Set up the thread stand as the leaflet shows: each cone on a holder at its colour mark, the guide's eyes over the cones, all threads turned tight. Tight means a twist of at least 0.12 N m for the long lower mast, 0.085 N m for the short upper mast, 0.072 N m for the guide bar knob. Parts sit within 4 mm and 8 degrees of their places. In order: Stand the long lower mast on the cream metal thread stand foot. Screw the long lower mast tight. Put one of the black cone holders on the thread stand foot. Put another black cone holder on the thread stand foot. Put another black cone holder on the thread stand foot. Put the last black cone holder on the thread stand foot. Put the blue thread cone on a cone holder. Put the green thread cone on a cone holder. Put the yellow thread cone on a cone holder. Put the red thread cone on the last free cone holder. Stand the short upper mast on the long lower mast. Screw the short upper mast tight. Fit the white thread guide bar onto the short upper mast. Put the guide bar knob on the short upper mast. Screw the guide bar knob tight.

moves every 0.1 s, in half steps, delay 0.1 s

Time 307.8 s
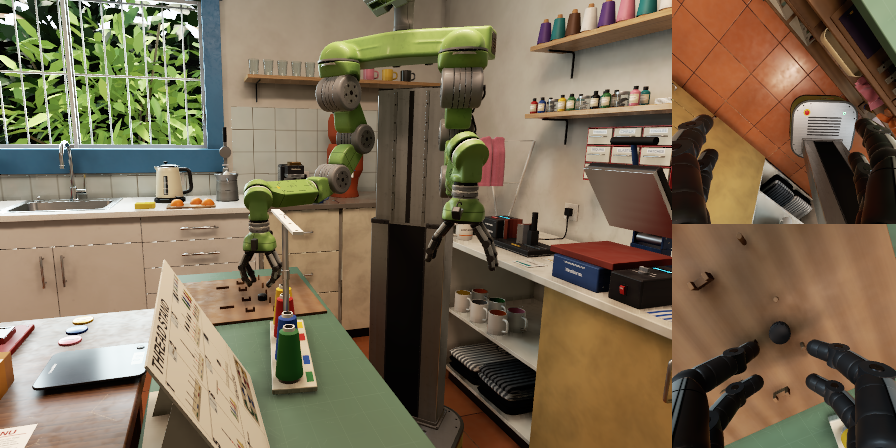C510 R439604571501600500599498483043t518470647i518529646m482529646r482471647e490533627 L570570514500600500411500546126t518574647i518426647m482426647r482574647e582531587

hold
hold
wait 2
R503500499
hold
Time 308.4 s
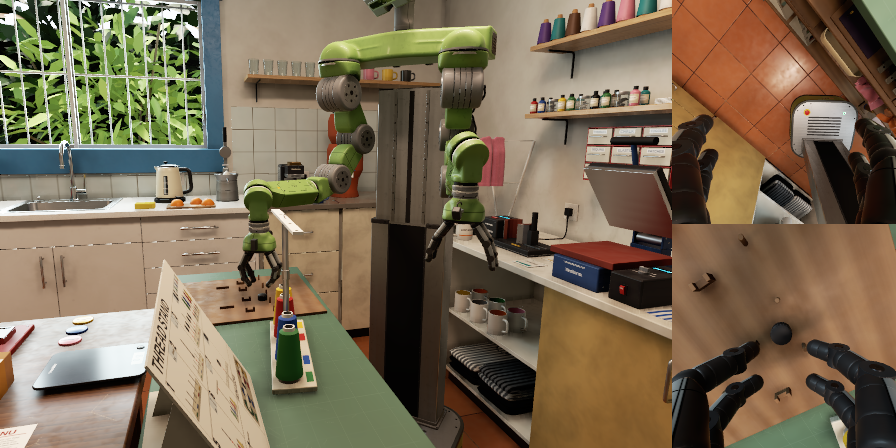C510 R439604571501600500599499483043t518470647i518529646m482529646r482471647e490533627 L570570514500600500411500546126t518574647i518426647m482426647r482574647e582531587

hold
hold
R497526501
R495552502
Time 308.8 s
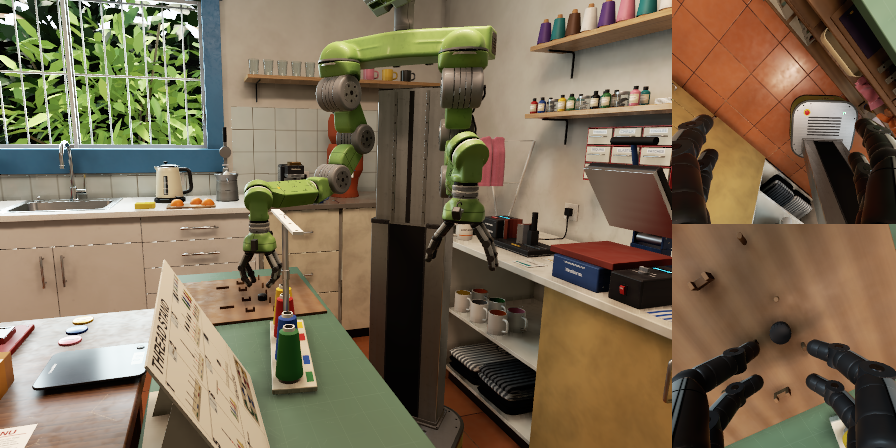C510 R439604571501600500599499483043t518470647i518529646m482529646r482471647e490533627 L570570514500600500411500546126t518574647i518426647m482426647r482574647e582531587

R496556503
R499546502
R501528503499500502500
hold
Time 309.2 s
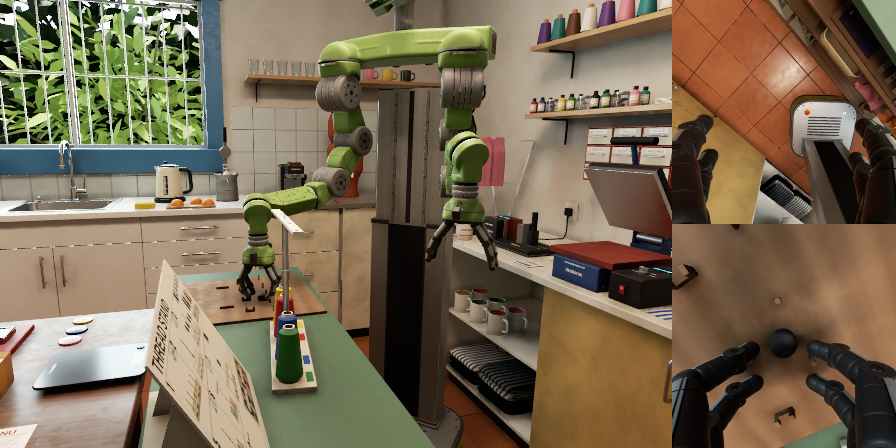C510 R438614571501600500599499483043t518470647i518529646m482529646r482471647e489535626 L570570514500600500411500546126t518574647i518426647m482426647r482574647e582531587

hold
hold
Rt500503500i500498500m500498500r500503500
Rt500508500i500492500m500492500r500508500
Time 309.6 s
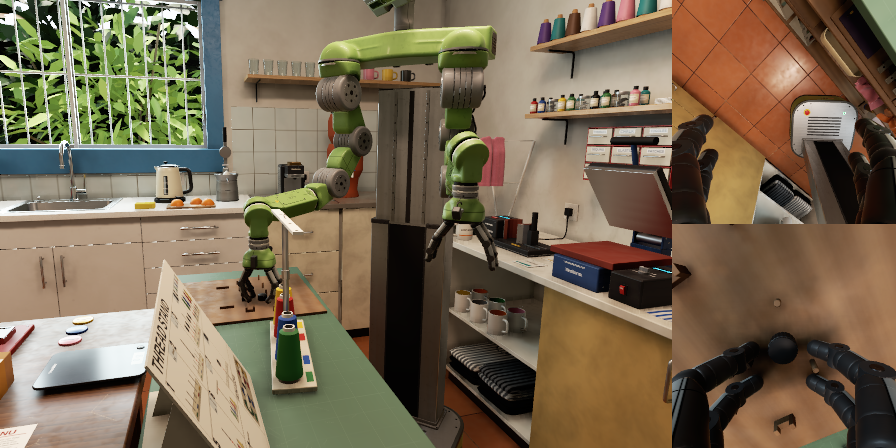C510 R438616571500600500599500483043t518470647i518529646m482529646r482471647e489536626 L570570514500600500411500546126t518574647i518426647m482426647r482574647e582531587

Rt500512500i500488500m500489500r500512500
Rt500511500i500489500m500489500r500511500
Rt500504499i500495499m500495499r500506499
Rt500507497i500489496m500490497r500511496
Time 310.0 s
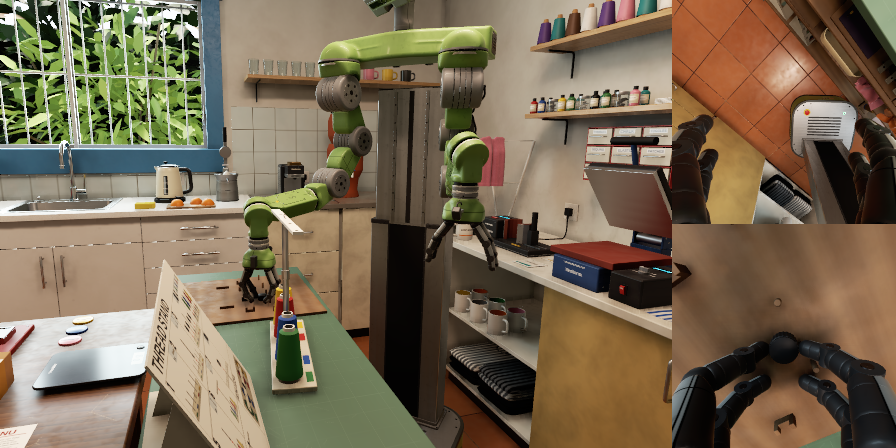C510 R438616571500600500599500483024t518480647i518521647m482520646r482481647e489536626 L570570514500600500411500546126t518574647i518426647m482426647r482574647e582531587

Rt500512494i500481492m500485493r500516492
Rt500513495m500485494r500516493
R502494501t500514495i500480492m500488495
R503470499500498500500i500480493m500494498r500506498
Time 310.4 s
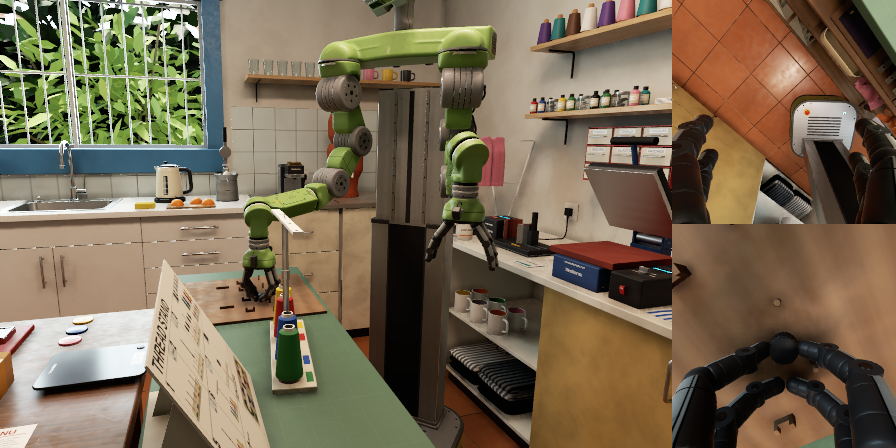C510 R438616571500600500599500483022t518482646i518519646m482508641r482495641e489536626 L570570514500600500411500546126t518574647i518426647m482426647r482574647e582531587

R510444494500490500500m500494498
R536428473500466500500e507474504
R562426453500440500500
R577424443500424500500
